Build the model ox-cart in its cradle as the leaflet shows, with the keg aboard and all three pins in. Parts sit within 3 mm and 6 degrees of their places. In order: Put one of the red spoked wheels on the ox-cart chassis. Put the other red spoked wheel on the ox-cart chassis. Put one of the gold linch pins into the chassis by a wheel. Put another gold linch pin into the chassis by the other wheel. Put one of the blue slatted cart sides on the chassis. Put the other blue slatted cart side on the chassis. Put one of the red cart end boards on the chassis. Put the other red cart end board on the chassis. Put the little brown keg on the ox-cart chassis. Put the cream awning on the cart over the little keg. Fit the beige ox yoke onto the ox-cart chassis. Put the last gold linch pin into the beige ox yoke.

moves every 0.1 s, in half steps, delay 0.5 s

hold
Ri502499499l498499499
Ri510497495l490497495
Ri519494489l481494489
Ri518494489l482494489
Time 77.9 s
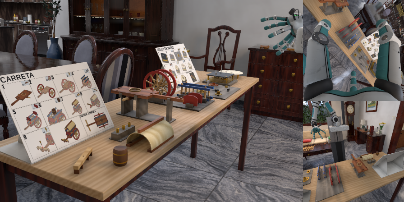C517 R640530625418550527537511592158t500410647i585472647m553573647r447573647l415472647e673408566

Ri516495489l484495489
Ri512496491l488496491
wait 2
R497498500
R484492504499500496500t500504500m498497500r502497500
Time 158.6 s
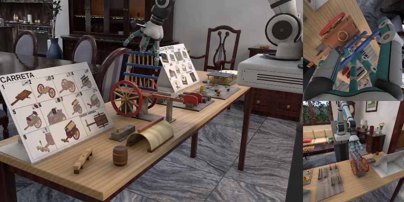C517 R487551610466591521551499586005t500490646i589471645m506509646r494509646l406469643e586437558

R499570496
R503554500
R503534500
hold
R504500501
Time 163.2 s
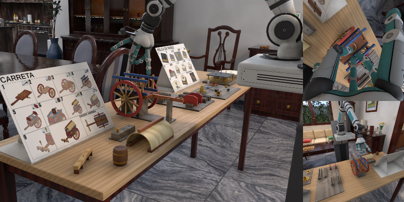C517 R480557598465591521552501586014t500485646i604466637m509512646r491512646l393465634e577440556

R584556543501502499500i503499498
R584556543
R582556543501500499500i502499498
R575550539
R568544535
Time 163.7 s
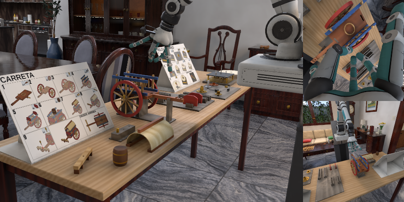C517 R502559608466592522552499586015t500484646i609465633m509512646r491512646l388464630e590435556

R562540532500500497500
R556538529
R551534526
R551534523499498501500
R552536525497498500500
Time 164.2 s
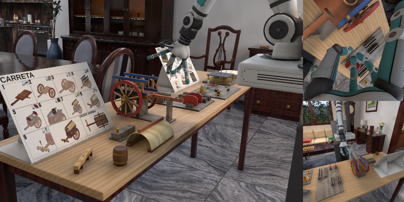C517 R525575620467592522552498585015t500484646i613463629m509512646r491512646l388464630e591437565

R555538527
R553538529
R558544530500500500500
R561550530499500499500
R549546524
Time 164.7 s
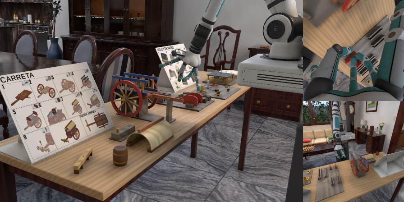C517 R538584627467592521552499586015t500484646i613463629m509512646r491512646l388464630e592439572

R530536516
R514520506500500500500
hold
hold
hold
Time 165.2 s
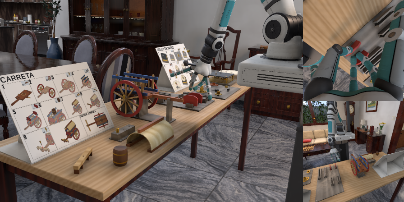C517 R553597635468593520552500586015t500484646i613463629m509512646r491512646l388464630e593445585

hold
R500498497
hold
hold
hold
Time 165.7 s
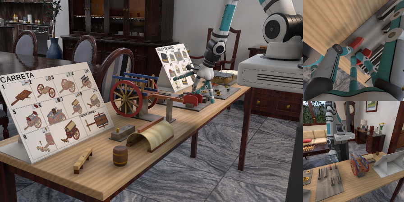C517 R556601636468593519552500586015t500484646i613463629m509512646r491512646l388464630e593449590

R500510500500498500500t500497500m502503500r498503500
R500520500
R497524500
R496522501
R499520501
R500516500
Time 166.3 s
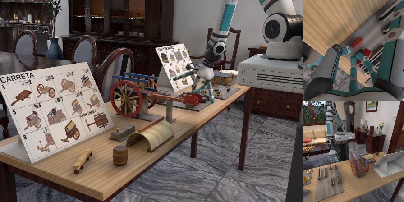C517 R555601636468593519551500586015t500484646i613463629m509512646r491513646l388464630e593448590

R500508500
hold
hold
hold
Rt500503500m498498500r502497500
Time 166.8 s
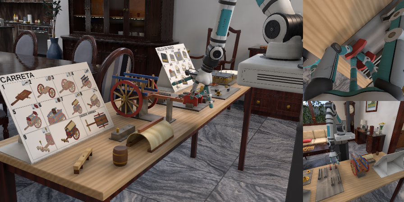C517 R554608637468593519551500586022t500481646i613463629m511515646r489515646l388464630e590453594

Rt500504500m498497500r503496500
Rt500504500m498497500
Rt500504500m498497500r503496500
Rt500504500m497497500r503496500
Rt500504500m497496500r503496500
Rt500504500m497496500r503495499
Rt500499500m497496500r500499499
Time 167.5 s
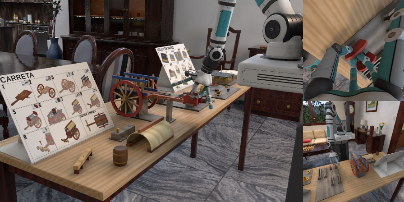C517 R554609637468593519551500586017t500483646i613463629m510514646r490513647l388464630e590454595

R501500499t500504498m498497498r503496497
Rt500513492i498501502m493491493r508490493l504501503
Rt500521486i495502505m489485487r512484487l506502505
Rt500523484i493502506m488484486r513482486l506502505
R501486499t500522485i493502506l506502505
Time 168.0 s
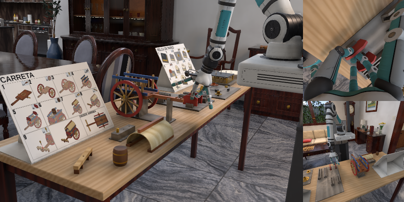C517 R554609637468593519551500586008t500488647i613463629m507510647r493509648l388464630e590454595

R501468499t500521485i494502505l506502505
R501452499i494502505l506502504
R501442499500498500500l506502504
R501440499500496500500l506502504
R496446499499492499500l507502504
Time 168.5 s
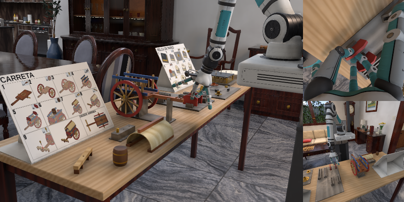C517 R554609637468593519551500586004t500490646i608465633m506508646r494508646l393465634e590454595

R493452499499490496500l507502504
R493454499500488497500
R487450498500486497500i499500501l504501502
R472442497499480496500
R453434495499474493500
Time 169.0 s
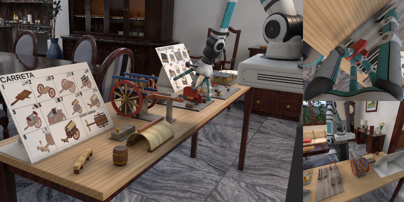C517 R554596637467593519549500587004t500490646i601467639m506508646r494508646l402468640e594446586

R436436495499468493500m489485488r513482486l502501501
R419446492499466493500
R408456492500464494500
R401466493499464496500
R400470492497464497500
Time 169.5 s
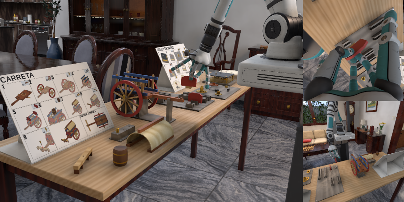C517 R549582636468594514537499593004t500490646i600467640m506508646r494508646l409470644e598439577

R400472492497464497500
R400472492499464499500
R398472491497466500500
R398470491496466501500
R400472492497464503500
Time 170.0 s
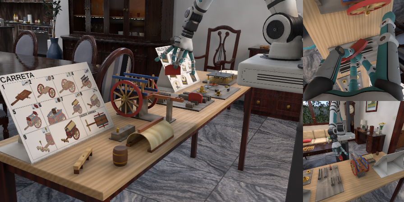C517 R526568634472596504505498600004t500490646i598468641m506508646r494508647l411471645e592440573

R401472493497464503500
R401472491497464503500
R404476491496466504500
R408484492496466504500
R419500492497466506500
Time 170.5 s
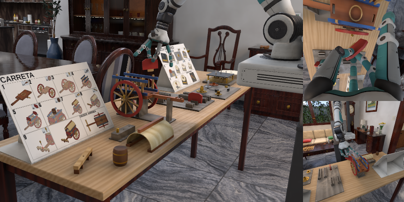C517 R498561632475596492471500596004t500490646i598468641m506508646r494508647l411471645e578448577

R434518490496466507500
R452540488496468507500m489486488r513482484
R469560488497470508500
R487572490497472508500
R503578492497478506500
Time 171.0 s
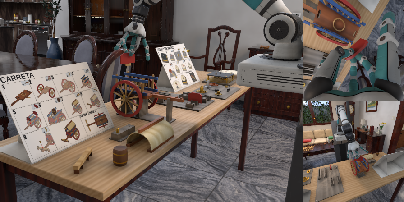C517 R470555629478596481441503580004t500490646i598468641m506508646r494508647l411471645e562464583

R510568493497484506500
R511550494499490504500
R510528496500494503500
hold
R503498500500500500500
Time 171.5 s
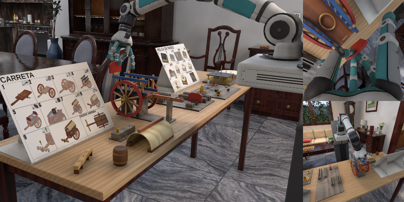C517 R458568626480594471419501558004t500490646i598468641m506508646r495508646l411471645e551483587

hold
hold
R506498497
R510498496501502499500
R513496496
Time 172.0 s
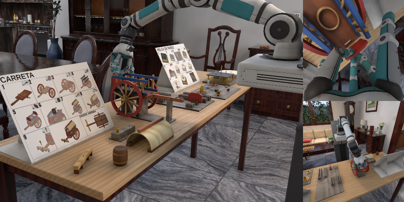C517 R459580624481593468414499551004t500490646i598468641m506508646r495508646l411471645e550487589

R514496494
R513498496
R511498494
R511498494t501521485m489487489r513481484
R507502496
